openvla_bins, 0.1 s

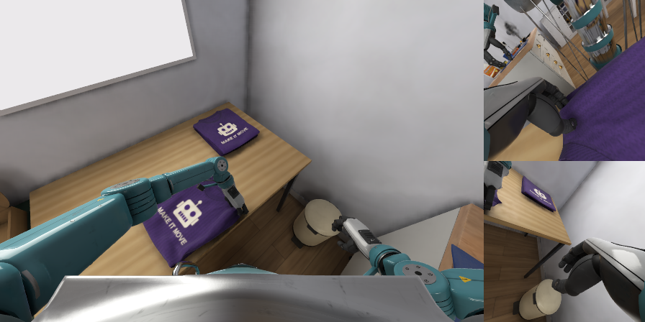R 306 236 507, 0 50 87, 0 -87 50, 26, tips 15 26 124, 21 68 125, 4 67 125. L -27 203 691, 0 62 79, -73 -53 42, 31, tips 16 -26 123, 21 -71 124, 4 -74 125. Base. Head 0 52. Camera 688, 0 -62 -79

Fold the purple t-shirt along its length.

128 128 128 128 128 128 69 128 128 128 128 128 128 128 128 128 128 128 128 128 128 128 55 128 131 129 128 127 129 128 129 128 128 128 128 128 128
